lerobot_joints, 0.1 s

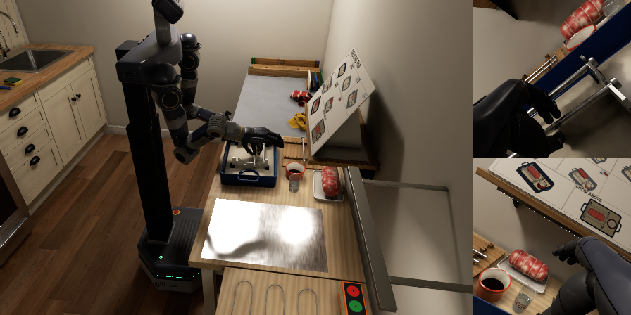R joints -31 14 59 126 30 -80 -25, 482 -236 222, 47 21 -85, 87 3 49, 96, tips 15 -12 123, 21 106 124, 4 106 125, -13 107 122, -28 104 102. L joints 5 -4 -51 102 -46 -61 52, 430 -2 33, 34 2 -94, -94 4 -34, 18, tips 15 -30 124, 23 -64 125, 6 -63 125, -10 -40 65, -22 -40 57. Torso joints 659. Base. Camera 455 -1374 961, -7 82 -57, 100 9 1
{"right_j1.pos": -30.9, "right_j2.pos": 14.3, "right_j3.pos": 59.3, "right_j4.pos": 125.9, "right_j5.pos": 30.0, "right_j6.pos": -79.9, "right_j7.pos": -25.0, "right_grip.pos": 100, "right_thumb_x.pos": 14.9, "right_thumb_y.pos": -12.1, "right_thumb_z.pos": 123.1, "right_index_x.pos": 21.1, "right_index_y.pos": 105.7, "right_index_z.pos": 124.2, "right_middle_x.pos": 4.0, "right_middle_y.pos": 106.3, "right_middle_z.pos": 125.3, "right_ring_x.pos": -12.5, "right_ring_y.pos": 106.7, "right_ring_z.pos": 121.6, "right_little_x.pos": -28.1, "right_little_y.pos": 104.4, "right_little_z.pos": 102.2, "left_j1.pos": 4.7, "left_j2.pos": -3.6, "left_j3.pos": -51.2, "left_j4.pos": 101.7, "left_j5.pos": -46.3, "left_j6.pos": -60.7, "left_j7.pos": 51.9, "left_grip.pos": 19, "left_thumb_x.pos": 14.9, "left_thumb_y.pos": -30.2, "left_thumb_z.pos": 123.9, "left_index_x.pos": 23.3, "left_index_y.pos": -63.7, "left_index_z.pos": 125.1, "left_middle_x.pos": 6.5, "left_middle_y.pos": -62.8, "left_middle_z.pos": 125.3, "left_ring_x.pos": -9.8, "left_ring_y.pos": -40.1, "left_ring_z.pos": 64.8, "left_little_x.pos": -22.0, "left_little_y.pos": -39.7, "left_little_z.pos": 57.3, "t1.pos": 658.7, "forward.pos": 0.0, "left.pos": 0.0, "turn_left.pos": 0.0}

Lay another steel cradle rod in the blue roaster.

{"right_j1.pos": -30.9, "right_j2.pos": 14.3, "right_j3.pos": 59.3, "right_j4.pos": 125.9, "right_j5.pos": 30.0, "right_j6.pos": -79.9, "right_j7.pos": -25.0, "right_grip.pos": 100, "right_thumb_x.pos": 14.9, "right_thumb_y.pos": -12.0, "right_thumb_z.pos": 123.1, "right_index_x.pos": 21.1, "right_index_y.pos": 105.6, "right_index_z.pos": 124.3, "right_middle_x.pos": 3.9, "right_middle_y.pos": 106.3, "right_middle_z.pos": 125.3, "right_ring_x.pos": -12.6, "right_ring_y.pos": 106.7, "right_ring_z.pos": 121.6, "right_little_x.pos": -28.2, "right_little_y.pos": 104.3, "right_little_z.pos": 102.2, "left_j1.pos": 4.7, "left_j2.pos": -3.6, "left_j3.pos": -51.2, "left_j4.pos": 101.7, "left_j5.pos": -46.3, "left_j6.pos": -60.7, "left_j7.pos": 51.9, "left_grip.pos": 19, "left_thumb_x.pos": 15.0, "left_thumb_y.pos": -30.0, "left_thumb_z.pos": 123.9, "left_index_x.pos": 23.2, "left_index_y.pos": -63.5, "left_index_z.pos": 125.1, "left_middle_x.pos": 6.5, "left_middle_y.pos": -63.9, "left_middle_z.pos": 125.5, "left_ring_x.pos": -9.9, "left_ring_y.pos": -40.1, "left_ring_z.pos": 66.2, "left_little_x.pos": -21.7, "left_little_y.pos": -39.7, "left_little_z.pos": 58.2, "t1.pos": 658.7, "forward.pos": 0.0, "left.pos": -0.1, "turn_left.pos": 0.0}
